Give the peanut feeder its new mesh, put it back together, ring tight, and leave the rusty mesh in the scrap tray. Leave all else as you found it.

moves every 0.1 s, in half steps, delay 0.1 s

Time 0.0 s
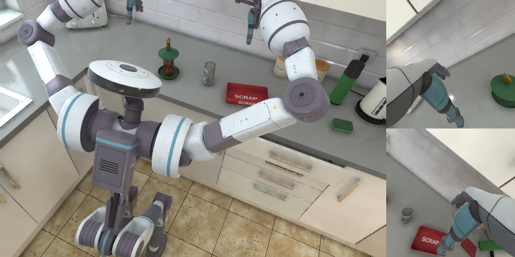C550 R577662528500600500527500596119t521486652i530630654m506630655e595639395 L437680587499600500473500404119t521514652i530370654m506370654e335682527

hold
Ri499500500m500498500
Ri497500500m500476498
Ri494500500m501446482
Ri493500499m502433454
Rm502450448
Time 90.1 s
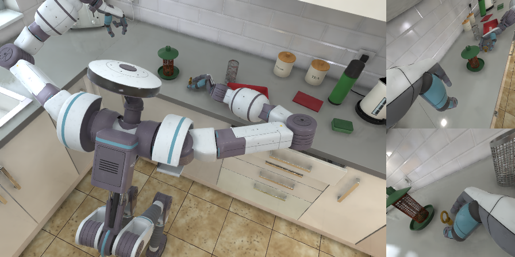C550 R518757549420549533542508591028t521527653i522597654m509554592e621705421 L414703582500600500413500451020t521470653i523413655m509446593e311702511

R535472487499502498500i499497501 L578496459500504500500t501490498i501509499m500500497
R543462486500502496500t500499500i500497500 L592496450500504500500t500502500i500499500m500500501
R547450488498502489500t500505499i501495499e500464455 L598496446500506500500e543480537
R549440492496504483500t500499500e497460459 L600496445500506500500e546476537
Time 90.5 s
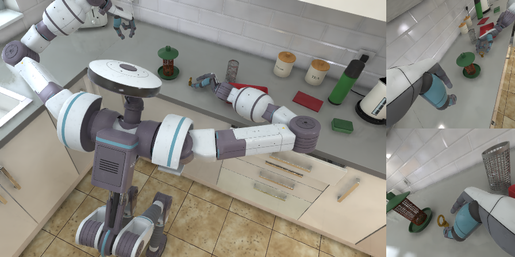C550 R524753547420551533543508590028t521526653i521596655m509554592e621701414 L428703575500600500412500453008t522462652i524420654m509446590e316701516

R547430496495504477500t500501500i500496500e494458468 L598496446500506500500e550476541
R548424497494504473500t501507499i501490499m500500498 L598496446e555480541
R544426498493504471500t501517497i502483497m500499496 L599498450499504498500e560480542
R539434498494506476500t500497500i500501500m500500501 L599500455499504498500e566482543
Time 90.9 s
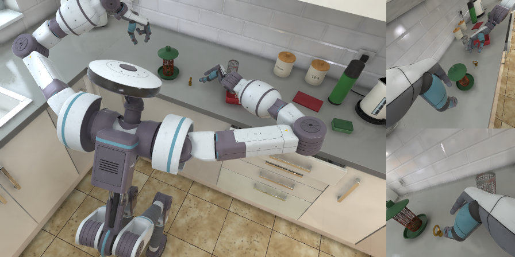C550 R534740546429562534546504589023t521529653i522590654m509554592e620693406 L449702564499600500410500457019t521469653i523414655m508446593e326697525

R531452499495504482500i499507501 L602510458498504501500e569484544
R522468500497502488500t499488502 L604516466e576484544
R511482502497502492500 L606520472500502500500e579486542
L605528478e577492538
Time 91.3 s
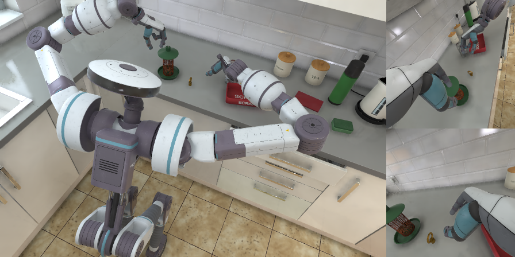C550 R541729545439572533548500588024t521527653i522590654m509554593e619688404 L469703556499600500409499459019t521469653i523414655m508446593e341692534

L604528480e583492537
L604528480e584494534
L600536481e582502531
L591550486e572514527
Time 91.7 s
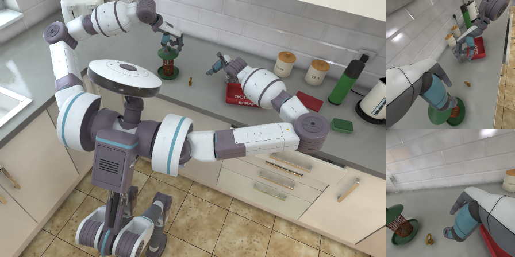C550 R542728546441573533549500587026t521526653i522590654m509554593e619687404 L491708552499600500409499459019t521469653i523414655m508446593e358690542

L579564497e562520522
R500498500 L568576502e551530517
L551586505e539540516
L539584506501500497500e522544512
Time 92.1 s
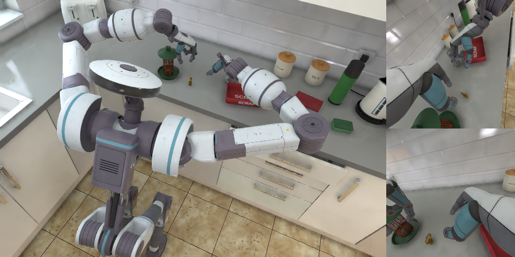C550 R542729545441573533549500587026t521526653i522590654m509554593e619688404 L508720550499600500409499459019t521469653i523414655m508446593e372694547

L524578504e514538507
L511566502e500534504
L503546501
L500532500
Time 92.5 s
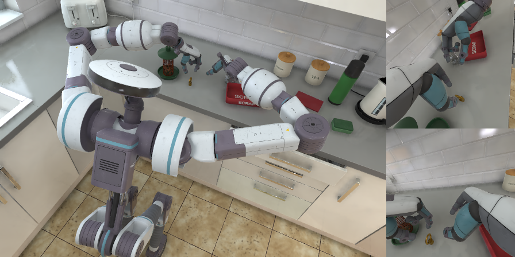C550 R542729545441573533549500587026t521526653i522590654m509554593e619687404 L514736551499600500409499459019t521469653i523414655m508446593e376701549

L500516500
hold
hold
hold
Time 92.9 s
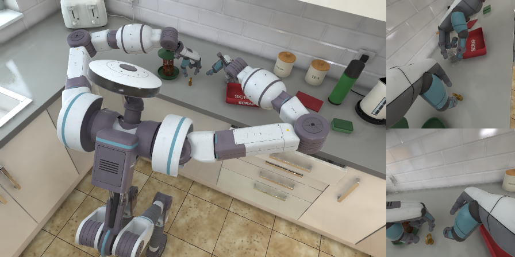C550 R542729545441573533549500587026t521526653i522590654m509554593e619687404 L514740551500600500409500459019t521469653i523414655m508446593e375704549

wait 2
L499498498
L498496494
L498496494
L500496496
hold
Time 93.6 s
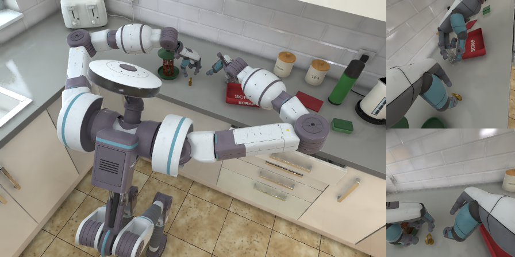C550 R542729545441573533549500587026t521526653i522590654m509554593e619687404 L514740551500600500409500459019t521469653i523414655m508446593e375704549

hold
hold
L501506502
L502514503
L502526506
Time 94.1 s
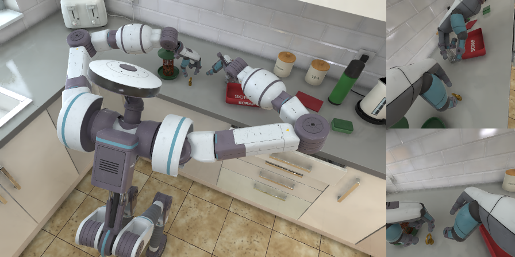C550 R542729545441573533549500587026t521526653i522590654m509554593e619687404 L514740551500600500409500459019t521469653i523414655m508446593e375704549

L501534509
L500538507
L500538504e500514500
L501538502
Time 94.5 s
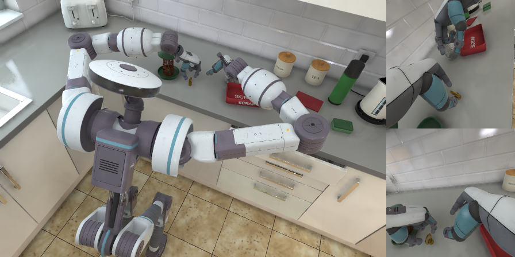C550 R542729545441573533549500587026t521526653i522590654m509554593e619687404 L514747552500600500409500459019t521469653i523414655m508446593e375707549

L500536500
L499536498
L500532500t500499500
L500526500t500495500i500503500
